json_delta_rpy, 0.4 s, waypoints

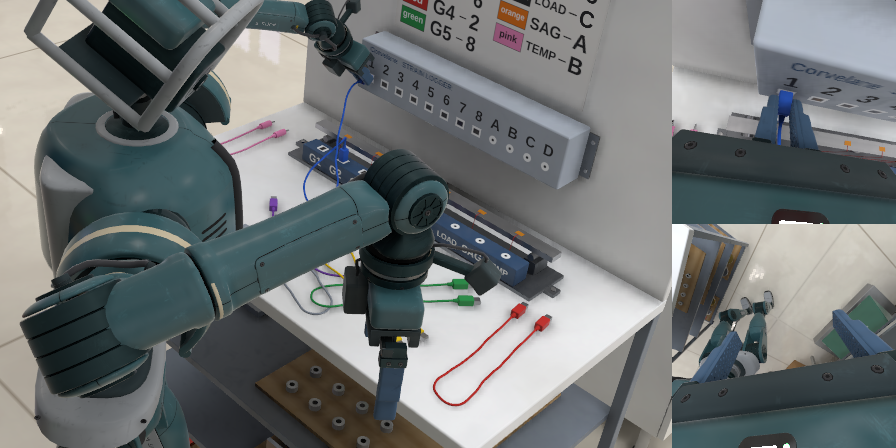R 310 -368 412, 0 0 -100, 0 -100 0, 110. L 392 728 199, 51 44 -74, 67 -75 1, 15. Base. Camera 171 -1109 1090, 9 82 -56, 100 -5 8

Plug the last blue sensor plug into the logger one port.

{"right": {"position": {"x": 2.1, "y": 1.6, "z": 0.0}, "rotation": {"roll": -0.1, "pitch": 0.1, "yaw": 0.0}}, "left": {"position": {"x": 3.1, "y": 2.6, "z": -1.1}, "rotation": {"roll": 0.4, "pitch": -0.5, "yaw": 0.0}, "grip": 0.23}, "base": {"forward": 0.3, "left": 0.3, "turn_left": 0.0}}
